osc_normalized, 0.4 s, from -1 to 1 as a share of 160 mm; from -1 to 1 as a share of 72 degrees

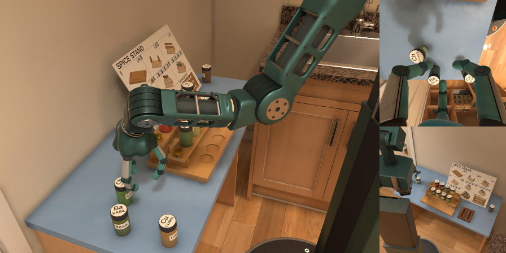R 527 91 132, -1 -1 -100, -65 76 0, 49, tips 0 -33 152, 28 16 153, -28 16 152. Base. Camera 382 666 680, 3 -82 -57, -100 -2 -3

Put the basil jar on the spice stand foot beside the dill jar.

[0.262, 0.277, -0.088, -0.003, 0.001, 0.079, 0.35, 0.000, 0.000, 0.000, 0.000, 0.000, 0.000, 0.000, 0.000, 0.000, 0.000, 0.000, 0.000]
